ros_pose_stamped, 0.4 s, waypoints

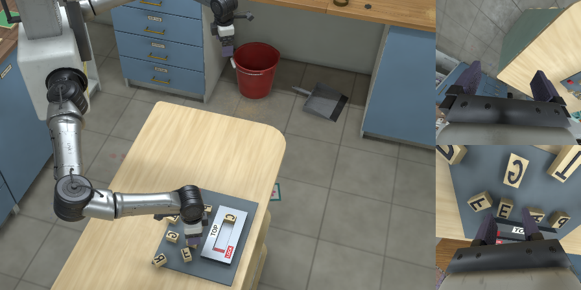R 356 -629 921, 0 0 -100, 8 100 1, 48. L 601 19 1122, 0 0 -100, 0 -100 0, 94. Camera 260 -1530 2368, 13 65 -75, 98 -21 -1
right_pose: {position: {x: 0.3559, y: -0.6285, z: 0.9210}, orientation: {x: 0.042, y: 0.999, z: 0.003, w: 0.001}}
right_gripper: {position: 0.0478}
left_pose: {position: {x: 0.6006, y: 0.0192, z: 1.1219}, orientation: {x: 1.000, y: 0.001, z: 0.000, w: 0.000}}
left_gripper: {position: 0.0940}

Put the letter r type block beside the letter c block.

right_pose: {position: {x: 0.2719, y: -0.6556, z: 0.9200}, orientation: {x: 0.412, y: 0.911, z: 0.003, w: 0.002}}
left_pose: {position: {x: 0.6004, y: 0.0190, z: 1.1217}, orientation: {x: 1.000, y: 0.000, z: 0.000, w: 0.000}}
